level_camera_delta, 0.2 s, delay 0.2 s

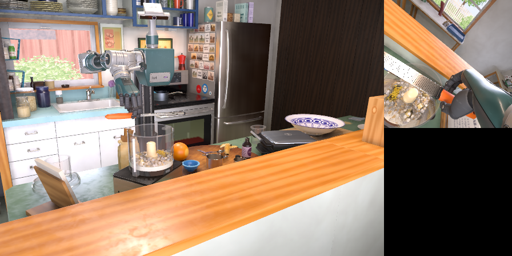R -219 263 1109, 1 100 0, 54 -1 -84, 23, tips 15 27 124, 24 65 125, 7 66 125, -10 43 56, -22 42 51. Base. Camera 612, 0 27 96, 100 -1 0

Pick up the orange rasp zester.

R498507498500501500485t502513496i499493498m500494498r500500500l500500500 B500500500
